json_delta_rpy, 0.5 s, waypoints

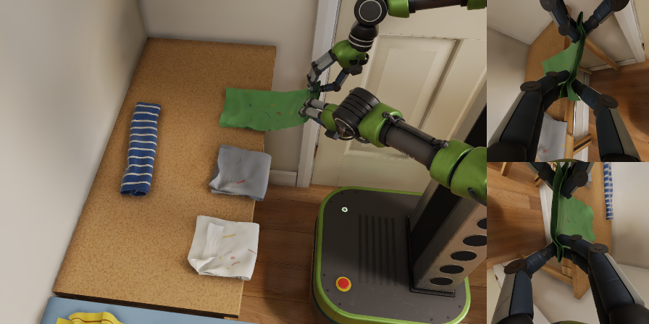R 317 -156 831, 72 34 -61, 65 0 76, 0, tips 0 -19 143, 12 -6 143, -12 -6 143. L 319 -66 830, 60 -62 -51, -65 1 -76, 0, tips 0 8 146, 12 -5 148, -12 -5 148. Base. Camera 348 689 1697, 10 -56 -82, -99 -14 -3

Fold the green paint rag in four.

{"right": {"position": {"x": -9.9, "y": 0.6, "z": 6.7}, "rotation": {"roll": -0.1, "pitch": 0.2, "yaw": 0.0}, "thumb": {"thumb_x": 0.0, "thumb_y": 13.6, "thumb_z": -5.1}, "index": {"index_x": 0.0, "index_y": -8.6, "index_z": -4.8}, "middle": {"middle_x": 0.0, "middle_y": -10.0, "middle_z": -5.6}}, "left": {"position": {"x": -8.7, "y": -0.1, "z": 6.8}, "rotation": {"roll": -0.2, "pitch": 0.5, "yaw": 0.0}, "thumb": {"thumb_x": 0.0, "thumb_y": -12.5, "thumb_z": -5.9}, "index": {"index_x": 0.0, "index_y": 9.9, "index_z": -5.0}, "middle": {"middle_x": 0.0, "middle_y": 11.8, "middle_z": -5.0}}, "base": {"forward": -0.2, "left": 0.0, "turn_left": 0.0}}
